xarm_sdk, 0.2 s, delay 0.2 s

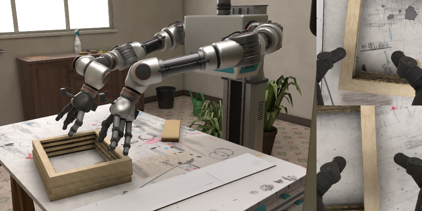R 813 -66 95, 54 -11 -83, -16 -99 2, 65, tips 0 -41 145, 23 95 136, 0 41 147, -23 98 133. L 812 215 126, 55 -7 -83, -14 -99 -1, 61, tips 0 39 145, 23 -96 135, 0 -39 147, -23 -96 135. Base. Camera 1296 1109 511, -59 -76 -26, -79 62 -2
right.set_servo_cartesian([813.2, -65.5, 94.5, 178.6, -33.4, -8.5])
right.set_gripper_position(435)
right.move_thumb(0.0, -41.3, 145.2)
right.move_index(23.0, 94.5, 135.6)
right.move_middle(0.0, 41.0, 146.8)
right.move_ring(-23.0, 97.9, 133.3)
left.set_servo_cartesian([811.7, 215.1, 125.5, -179.1, -33.5, -8.6])
left.set_gripper_position(410)
left.move_thumb(0.0, 39.3, 145.0)
left.move_index(23.0, -95.8, 134.7)
left.move_middle(0.0, -39.2, 146.6)
left.move_ring(-23.0, -95.8, 134.6)
base.move(0.0, 0.0, 0.0)

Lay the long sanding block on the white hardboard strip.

right.set_servo_cartesian([807.6, -68.1, 115.8, 178.6, -33.3, -8.4])
right.set_gripper_position(645)
right.move_thumb(0.0, -57.3, 145.1)
right.move_index(23.0, 101.5, 130.1)
right.move_middle(0.0, 56.2, 146.4)
right.move_ring(-23.0, 100.9, 130.4)
left.set_servo_cartesian([725.4, 172.3, 139.0, -180.4, -30.6, 1.1])
left.set_gripper_position(647)
left.move_thumb(0.0, 57.6, 145.1)
left.move_index(23.0, -101.8, 130.1)
left.move_middle(0.0, -55.9, 146.7)
left.move_ring(-23.0, -102.7, 129.0)
base.move(-0.2, 0.0, 0.0)
